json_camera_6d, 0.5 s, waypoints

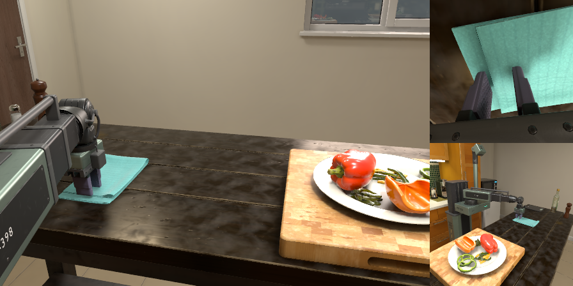R -302 103 894, 2 91 40, 22 -40 89, 30. Base. Camera 453, -1 -93 -38
{"arm": {"position": [-0.302, 0.103, 0.894], "rotation": [-0.975, -0.073, 0.210, 0.222, -0.398, 0.890], "gripper": 0.030}, "base": [0.000, 0.000, 0.000]}

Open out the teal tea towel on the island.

{"arm": {"position": [-0.302, 0.109, 0.897], "rotation": [-0.975, -0.073, 0.210, 0.222, -0.398, 0.890], "gripper": 0.030}, "base": [0.000, 0.000, 0.000]}
